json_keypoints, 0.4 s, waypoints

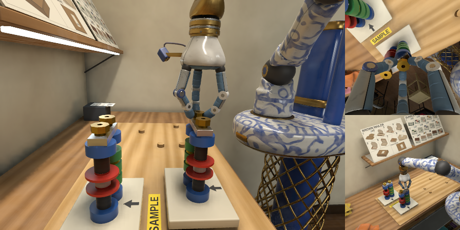R 509 223 203, 0 0 -100, -98 -22 0, 26, tips 0 -21 146, 20 11 147, -17 11 146. Base. Camera 713 600 300, -35 -91 -25, -94 35 4
{"arm": {"points": [509.1, 223.8, 322.9, 531.9, 228.2, 202.9, 486.9, 218.2, 202.9], "thumb": [0.0, -20.6, 145.8], "index": [20.2, 10.6, 147.4], "middle": [-16.7, 10.7, 146.2]}, "base": [0.0, 0.0, 0.000]}

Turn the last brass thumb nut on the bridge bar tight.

{"arm": {"points": [509.4, 222.8, 333.6, 530.4, 240.4, 213.6, 489.6, 204.7, 213.5], "thumb": [0.0, -24.6, 145.8], "index": [23.7, 13.2, 146.4], "middle": [-21.1, 13.2, 146.1]}, "base": [-0.1, -0.1, 0.000]}
